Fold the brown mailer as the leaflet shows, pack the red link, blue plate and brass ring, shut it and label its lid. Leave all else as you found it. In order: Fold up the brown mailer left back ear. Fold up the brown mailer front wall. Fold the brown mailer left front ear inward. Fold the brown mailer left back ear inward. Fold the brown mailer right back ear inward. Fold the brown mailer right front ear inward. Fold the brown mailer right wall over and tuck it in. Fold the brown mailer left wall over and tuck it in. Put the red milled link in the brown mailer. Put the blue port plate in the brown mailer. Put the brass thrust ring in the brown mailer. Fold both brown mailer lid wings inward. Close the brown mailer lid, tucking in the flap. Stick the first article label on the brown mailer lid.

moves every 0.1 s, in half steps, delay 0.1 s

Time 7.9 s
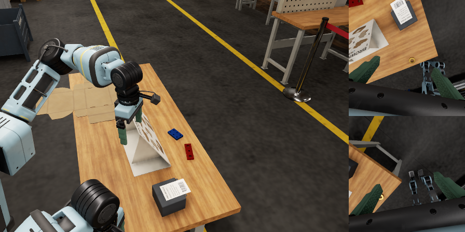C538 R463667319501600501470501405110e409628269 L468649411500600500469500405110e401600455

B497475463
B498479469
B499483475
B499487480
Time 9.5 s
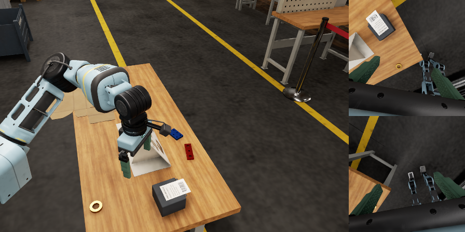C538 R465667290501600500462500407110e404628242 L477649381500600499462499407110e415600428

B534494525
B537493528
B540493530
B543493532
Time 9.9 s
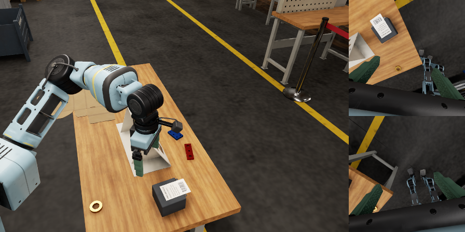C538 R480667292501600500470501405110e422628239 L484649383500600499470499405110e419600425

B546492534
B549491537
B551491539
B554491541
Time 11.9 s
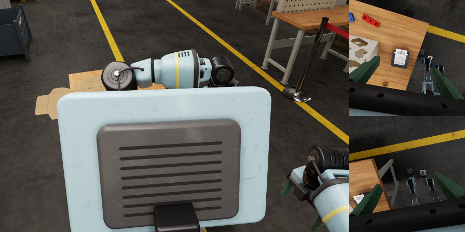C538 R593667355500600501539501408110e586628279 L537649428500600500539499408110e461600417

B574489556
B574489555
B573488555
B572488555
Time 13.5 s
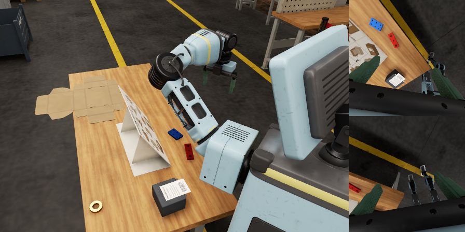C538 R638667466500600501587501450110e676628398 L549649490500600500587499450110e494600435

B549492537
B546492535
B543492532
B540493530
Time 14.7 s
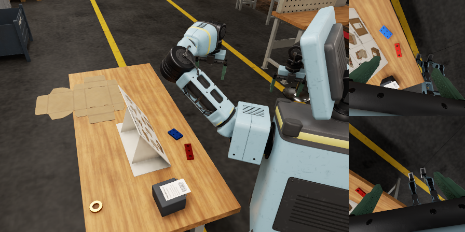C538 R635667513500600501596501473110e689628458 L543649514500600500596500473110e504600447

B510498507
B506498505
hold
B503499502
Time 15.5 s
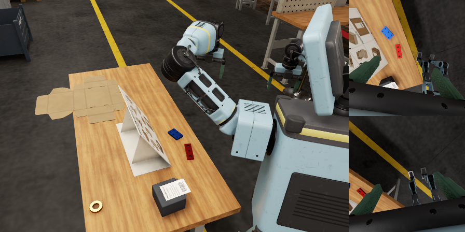C538 R633666519500600501597500477110e690628467 L541649517501600500597499477110e505600449

B529489524
B533487528
B538485533
B543484536
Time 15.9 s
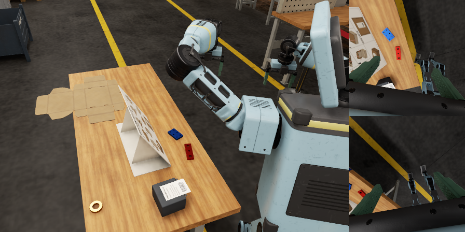C538 R631667531500600501599500485110e692628483 L540649522501600500599499485110e509600451

B547483540
B551482543
B554480546
B557479548
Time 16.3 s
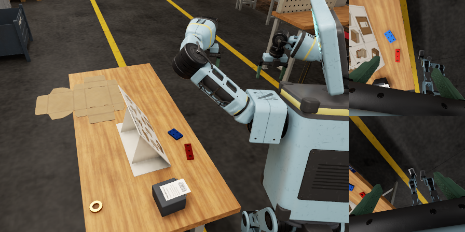C538 R626667550500600501600500498110e692628509 L537649529501600500600499497110e514600455

B560478551
B563478553
B565477554
B566477555
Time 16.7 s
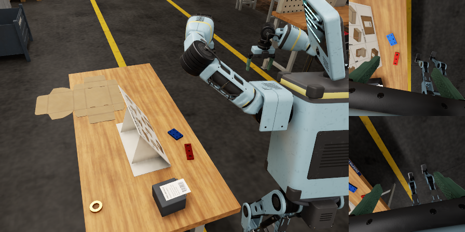C538 R617666573499600501599501513110e688628541 L532649538500600500599500513110e521600461

B568476557
B569476558
B568476558
B567476557
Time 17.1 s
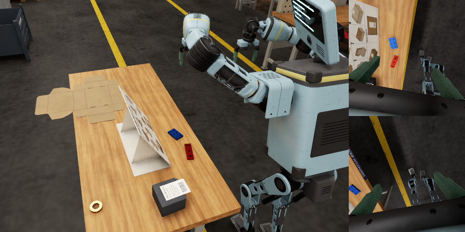C538 R602667596499600500595501531110e678628577 L524649547500600500595500530110e527600469

B567476557
B567476556
B565477554
B563478553
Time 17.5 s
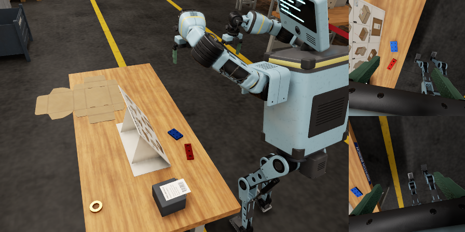C538 R583667616499600500588501547110e662628610 L515649554500600500589499546110e532600477

B560479551
B557479549
B554480546
B550482542
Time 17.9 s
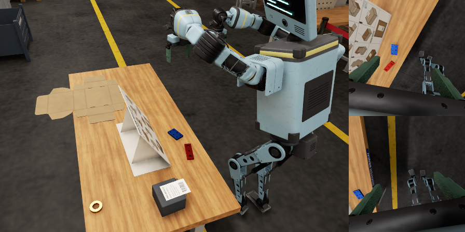C538 R564667630499600500580500560110e642628638 L506649558500600500580499560110e535600486

B546483539
B542484535
B537486531
B532488528
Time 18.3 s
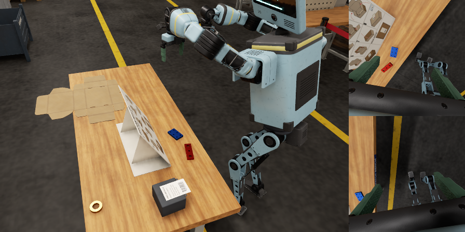C538 R548667639499600500573500569110e624628656 L499649561500600500573499569110e536600493

B527490523
B522491519
B517493514
B511495510
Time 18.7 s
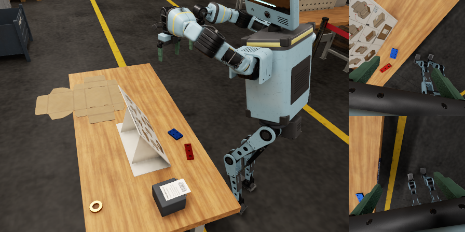C538 R538667643499600500568500573110e612628667 L495649562500600500568499573110e536600497

B506498505
B503499503
B505498504
B510496508
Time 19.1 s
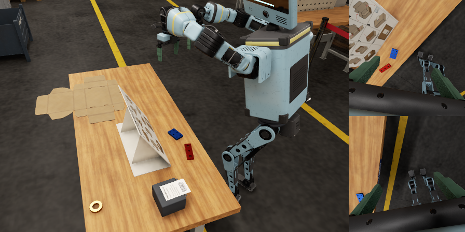C538 R536667644499600500567500575110e608628669 L494649562500600500567499574110e536600498

B516493513
B522491518
B527489523
B532488527
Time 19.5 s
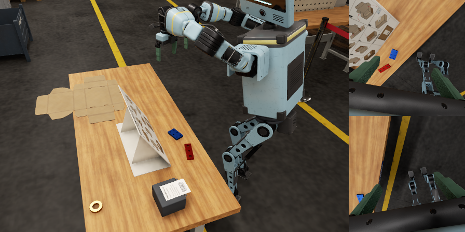C538 R530667647499600500563501577110e602628674 L491649563500600500563500577110e536600500

B537486531
B541485534
B545483537
B550481541
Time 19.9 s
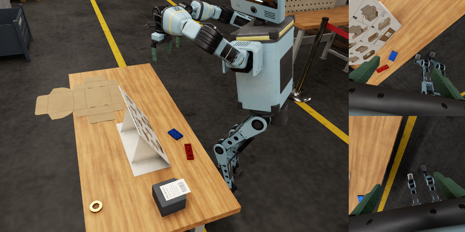C538 R515667651499600500555501583110e585628685 L485649564500600500556499583110e536600505

B553480545
B556480547
B560479550
B563478552
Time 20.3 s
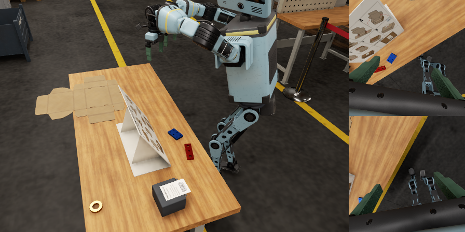C538 R494666655499600500543501590110e559628698 L476649565500600501543499590110e535600513

B564477553
B565477554
B567476556
B568476556
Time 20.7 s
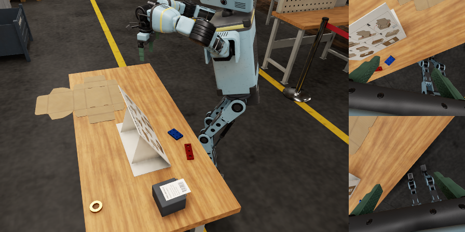C538 R467667656499600500528501596110e525628708 L465649564500600500528500596110e531600523

B568476556
B568476556
B568476556
B567476556
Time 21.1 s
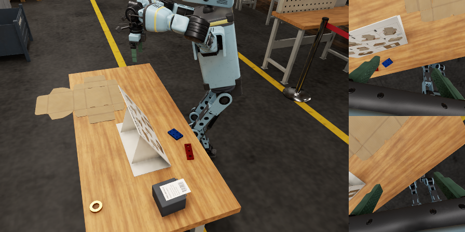C538 R443667652499600500513501599110e488628714 L455649561500600500513500599110e526600532

B565477554
B563478553
B561478551
B558479548
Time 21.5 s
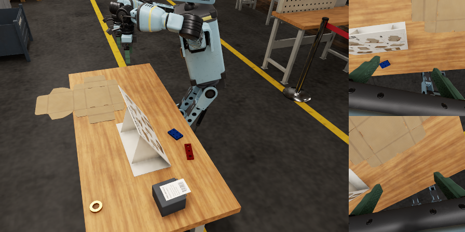C538 R415667643499600499494501600110e452628712 L444649556500600500494500600110e520600539

B555480546
B551481543
B547482539
B543484536
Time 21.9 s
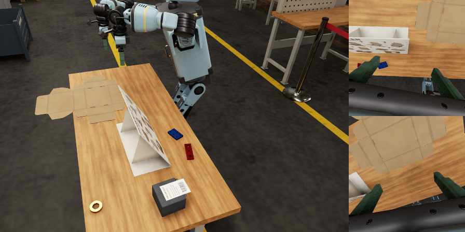C538 R398667634500600499482501598110e422628706 L437649551500600501482500598110e514600545

B539486533
B534487529
B529488524
B524490520
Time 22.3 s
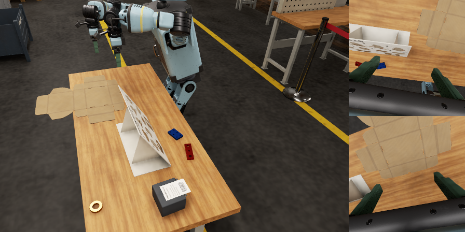C538 R383667624500600499471500596110e401628700 L431649546500600501471499596110e509600549

B519493516
B514495512
B508497507
hold
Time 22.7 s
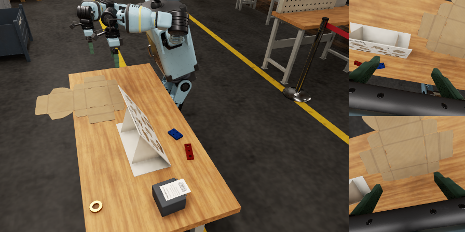C538 R377667620500600499466501594110e390628695 L429649544500600501467500594110e506600550

hold
hold
hold
hold
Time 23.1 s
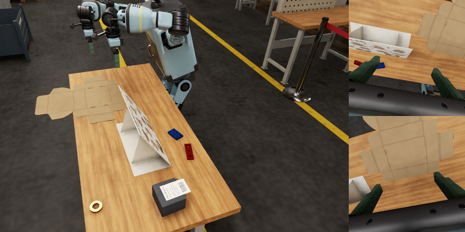C538 R378666620499600499466501594110e390628695 L430649544500600500467500594110e506600550

R492544500 L537526512
R488584503 L574552524
R490594501 L584558525
R488584501 L578552524
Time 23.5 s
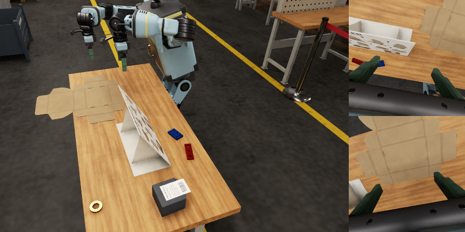C538 R376678620500600499466501594110e388633696 L439656547500600500467499594110e514607547

R488572501 L561544520
R492552500 L543532514e525590479
R494538500 L533524510e515574485
R494534500 L531522510e522532501
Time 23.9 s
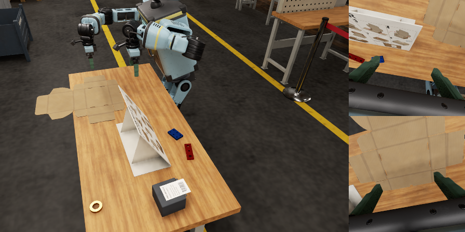C538 R374692620500600499466501594110e386641697 L451665551499600501467499594110e525627542

R496536502 L531522510e535494514
R494536502500500500497 L531520510e541468524
R492558500 L520514507e527472518
R488586501502502500500
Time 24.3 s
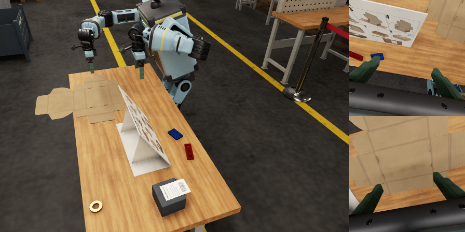C538 R373699620500600499466501594107e386645697 L457669554500600500467500594110e532628544

R484600501
R484600501
R486600503
R486600503500500500497
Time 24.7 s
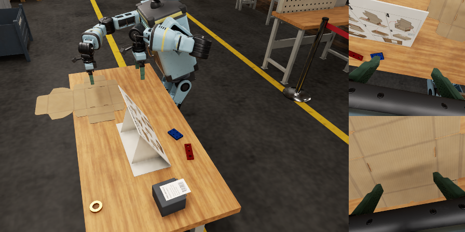C538 R369722620500600500467500594107e388656695 L458669554500600500467500594110e534627545

R486598501
R486594501
R490560501
R496520500
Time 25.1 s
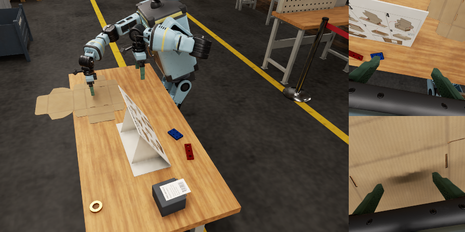C538 R366743621500600501467499595104e393668691 L458669554500600500467500594110e534627545

hold
hold
hold
hold
hold
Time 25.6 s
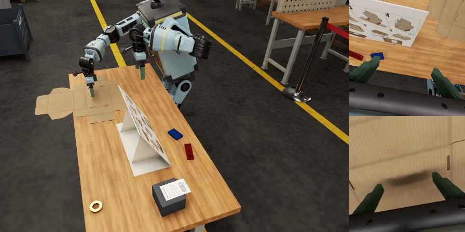C538 R366744621500600500467500595104e394669690 L458669554500600501467500594110e534627545

L498502500502498500500
L496506502504498502500
L490510507506498504500e498516494
L486512509506496506500e493528490
L481516513510494505500e491532488
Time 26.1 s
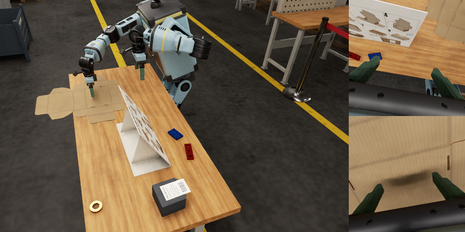C538 R366744621500600500467500595104e394669690 L457671554499600503466496594110e533628545

L475520517512496505500e485534487
L469520522514496505500e477542483
L464520528514496507500e473544484
L460520532514498505500e463544482
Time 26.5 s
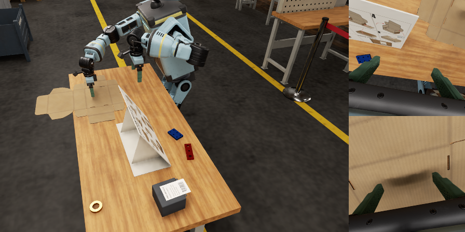C538 R366744621500600500467500595104e394669690 L451675558494599512463487592110e530636542

L454520539516498505500
L449516545516500505500
L445514549514502503500e437534484
L445510553510502501500e431522488
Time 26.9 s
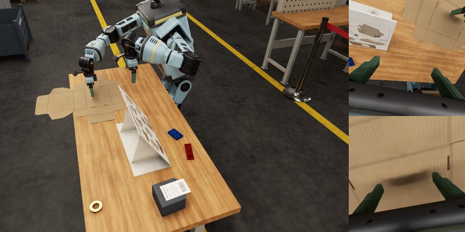C538 R366744621500600500467500595104e394669690 L441679567490597524462474589110e520646538

L441504562508504500500e425512488
L444502565506506498500e417506493
L449498561502506498500e424498496
R500498500 L455496559498506498500e424486502
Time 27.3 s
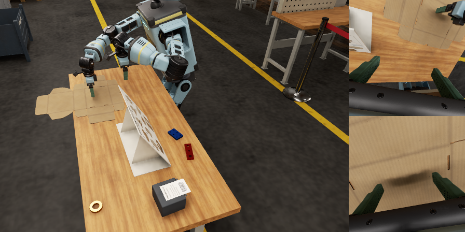C538 R366744621500600500467500595104e394669690 L431680577491595530464469588110e503649536

L459496556496504496500e428478504
L463494552494504498500e430470510
L469494548490504497500e437462512
L474492542488504497500e441458515
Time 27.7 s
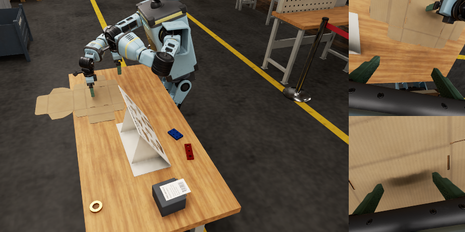C538 R366744621500600500467500595104e394669690 L420679592495596527467473590110e487645537

L478494533486502499500e449460517
L482496527486500499500e459460516
L485494521486500499500e463460518
L487494517488500499500e471460518
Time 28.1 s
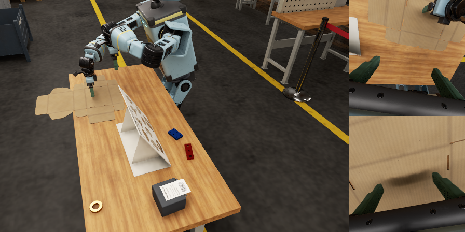C538 R366744621500600500467500595104e394669690 L415678600497599517468483593110e475635541

L491496513490498499500e477468515
L492496508492498500500e483472515
L494500504494498500500
L496498502496500500500
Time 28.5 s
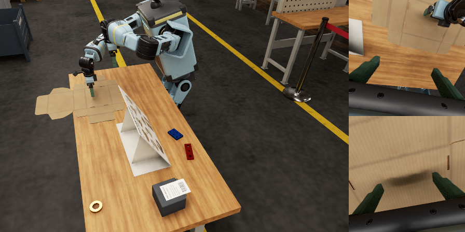C538 R366744621500600500467500595104e394669690 L412677602498600509468491594110e469628544

hold
hold
hold
R498520502
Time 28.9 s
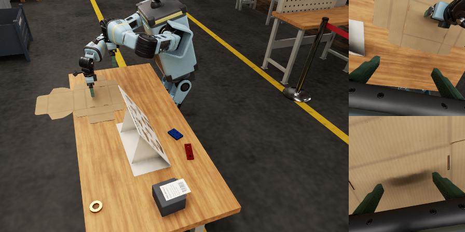C538 R366744621500600500467500595104e394669690 L412677603498600507467493594110e468627545

R498540502502500500500 L496506498
R500542500 L474534494
R498528502502500502500 L451562489
R495516520 L439576488e463528512
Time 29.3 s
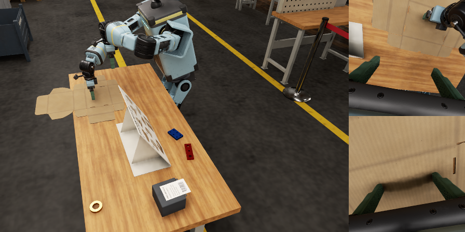C538 R366750621500600501467499595103e398672687 L408682602498600507468493594110e467628545

R492514541 L437580486500500500496e461530514
R489514557 L435578486e463532514
R490512561 L437576488
R490512561 L437574488
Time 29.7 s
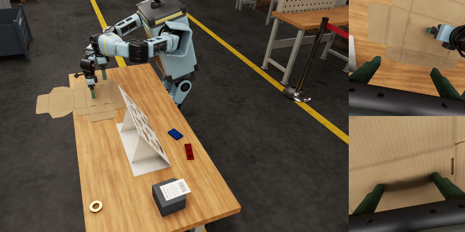C538 R365750628500600499467501595105e391672695 L395699598498600507467493594106e458635548

R489512559 L439576486
R489512559 L439576484
R489512555 L437576486498500502497e458536531
R492512541 L437576486e456536537
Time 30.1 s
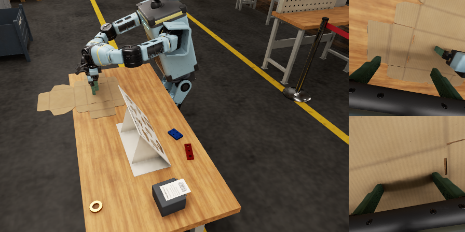C538 R363750638500600499467501595105e385672707 L382716595498600507468493594106e449644553

L437576486e458542541
L437576486e459548546
L437578488500500500497e457552553
L437574488e457552561
